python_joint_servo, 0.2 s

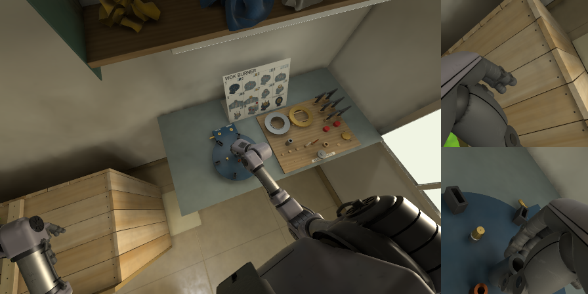R joints -11 3 98 15 -52 -23, 409 -264 80, 1 -3 -100, 95 31 0, 19, tips 15 28 124, 22 61 125, 5 63 125, -12 43 56, -28 40 51. L joints 12 37 99 23 -105 0, 410 524 292, -54 21 -81, -84 -13 52, 96, tips 15 12 123, 26 -105 124, 5 -106 125, -16 -106 122, -40 -102 103. Torso joints 786. Base. Camera 208 -29 943, 31 -19 -93, -53 -85 0
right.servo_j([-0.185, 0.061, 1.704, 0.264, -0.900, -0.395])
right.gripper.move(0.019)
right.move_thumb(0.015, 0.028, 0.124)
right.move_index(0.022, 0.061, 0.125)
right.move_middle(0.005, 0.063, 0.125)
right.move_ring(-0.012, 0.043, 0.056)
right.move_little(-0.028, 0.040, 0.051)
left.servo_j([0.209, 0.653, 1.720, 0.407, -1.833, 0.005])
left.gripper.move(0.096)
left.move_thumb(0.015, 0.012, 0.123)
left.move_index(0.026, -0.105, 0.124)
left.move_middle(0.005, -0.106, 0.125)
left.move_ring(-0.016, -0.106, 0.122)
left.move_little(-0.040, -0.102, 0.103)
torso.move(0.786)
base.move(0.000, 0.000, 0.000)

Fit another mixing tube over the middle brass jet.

right.servo_j([-0.182, 0.059, 1.684, 0.265, -0.884, -0.401])
right.gripper.move(0.004)
right.move_thumb(0.017, 0.052, 0.116)
right.move_index(0.021, 0.049, 0.121)
right.move_middle(0.005, 0.052, 0.120)
right.move_little(-0.027, 0.039, 0.051)
